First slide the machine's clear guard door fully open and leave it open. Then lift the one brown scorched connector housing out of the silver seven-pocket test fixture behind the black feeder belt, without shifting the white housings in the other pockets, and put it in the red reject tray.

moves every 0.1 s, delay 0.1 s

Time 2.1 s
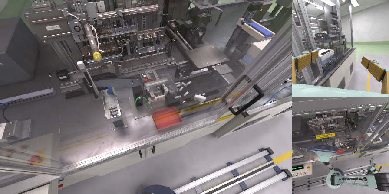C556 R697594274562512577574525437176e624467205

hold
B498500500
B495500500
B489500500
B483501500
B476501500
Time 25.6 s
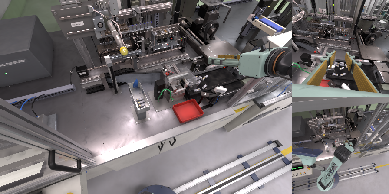C556 R586609386471558576594502535045e575463267

R480505554502500499500
R480506554
R480506553
R480507553
R480506553
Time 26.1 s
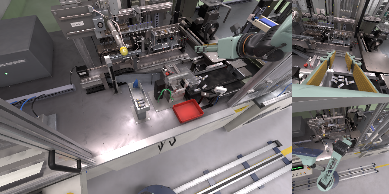C556 R575612414470558576593501536045e569472283

R480507553
R480507553
R480508554
R480508554
R480509553
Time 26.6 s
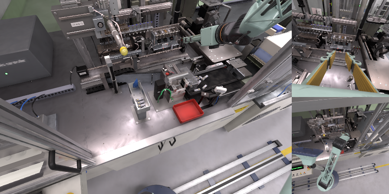C556 R564616441470558576593501536045e563485300

R480509553
R481510554
R480510554
R481511553
R480511553
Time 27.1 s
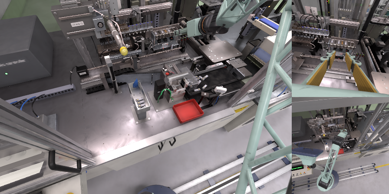C556 R554622469470559575593501536045e557501316

R481513553
R480513553
R481514553
R482515551
R484515547
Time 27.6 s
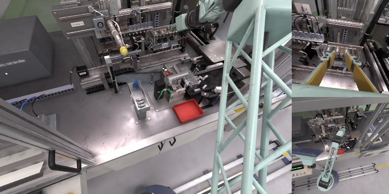C556 R544629495471559575593501536045e551524332

R487512538
R489510530
R494505517
hold
R502498502
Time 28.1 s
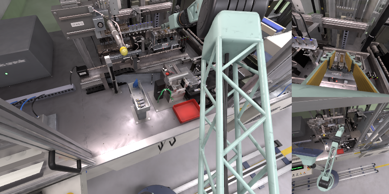C556 R538635510471558576594501535045e548538338

hold
R501502501500500500472
R501501502
R502502504
R502504505
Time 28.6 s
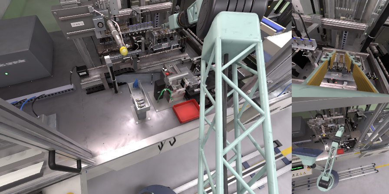C556 R539635511471557577594501535030e548540339

R502504504
R502504504
R502505504
R501503504
R500502504
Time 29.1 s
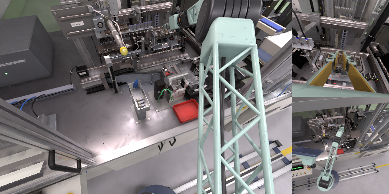C556 R540637513471558576594501535017e549544340

R500503503
R500505503
R500505502
R499505501
R500504500
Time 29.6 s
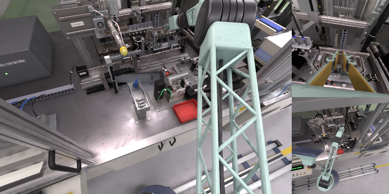C556 R540639514471558577594501535017e549546341

R500503500
R500503500
R500503500
R500505500
R500506500
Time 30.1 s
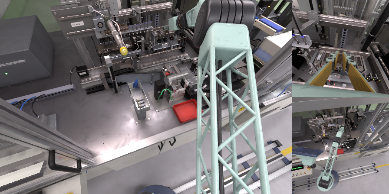C556 R540640514471557577594500535017e549547341

R500500500
hold
hold
hold
hold
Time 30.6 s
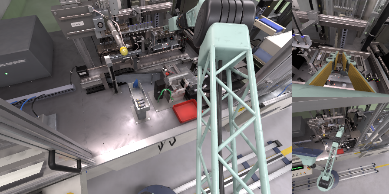C556 R540640514471557577594500535017e549547341

hold
R500501500500500500493
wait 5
R500499500
R500497500
R500494500
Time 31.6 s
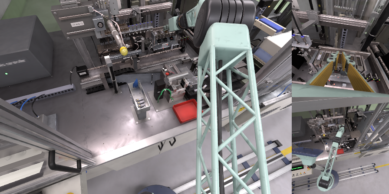C556 R540640514471557577594501535012e549546341

R500490500
R500487499
R501483498
R502483496
R502485495
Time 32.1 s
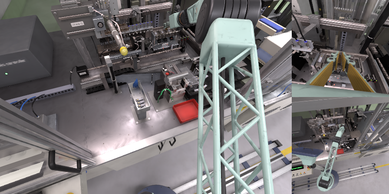C556 R540633513471557577594500535012e549542339

R501491496
R500496498
hold
hold
R504498485500501500500
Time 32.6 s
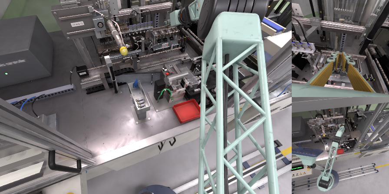C556 R540630512471557577594501535012e549539338

R508497469500501499500
R511492456
R511495452
R510496448
R510494445
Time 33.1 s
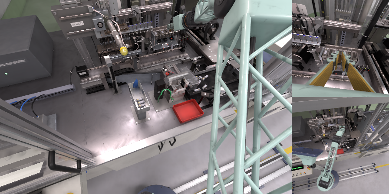C556 R546627491474556579595499533012e551516327

R510495444
R509496443
R509495443
R509496444
R509495445
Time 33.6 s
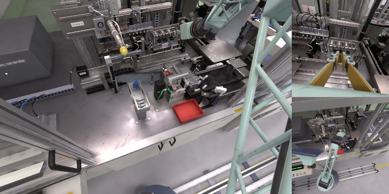C556 R552624462474556579595498532012e555496312

R508495445
R508496445
R509496444
R508496445
R508497445497498501500
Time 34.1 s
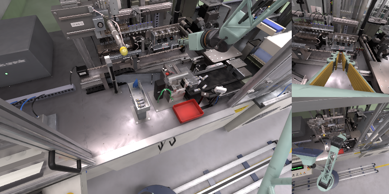C556 R557621433474556579595498532012e559481297

R508497445497497501500
R508497445
R508499444497497500500
R506500444497497500500
R506501444497497500500
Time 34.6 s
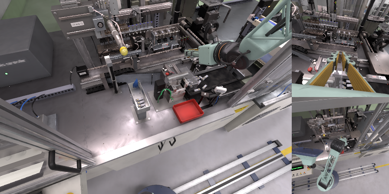C556 R562620404473558577594499534012e563470282

R506503445497497500500
R506505445496496500500
R506508445
R505512445496496500500
R503516447
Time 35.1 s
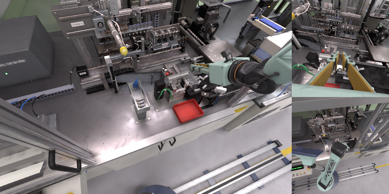C556 R566623375471560574593498537012e569463270

R503522450496496500500
R502529453
R500538459496497500500
R499544466497497500500
R498548475
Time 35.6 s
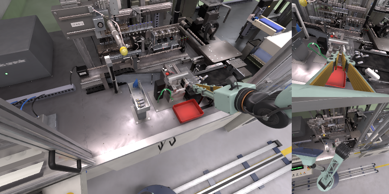C556 R567639352469563571591498541012e581469273

R498549483498498501500
R498542490
R499532494
R499517497
R499506499
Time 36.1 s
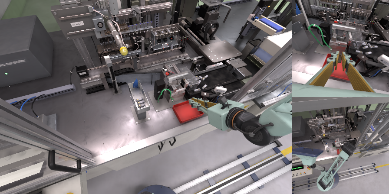C556 R566657346468563570591500542012e593486286

hold
hold
R499512502
R498524503
R497532506499500500500
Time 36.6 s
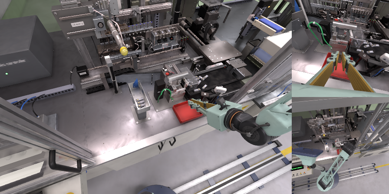C556 R565662347468564570591500542012e594490290

R497531505
R498527504
R499523502
R499517501
R499516500
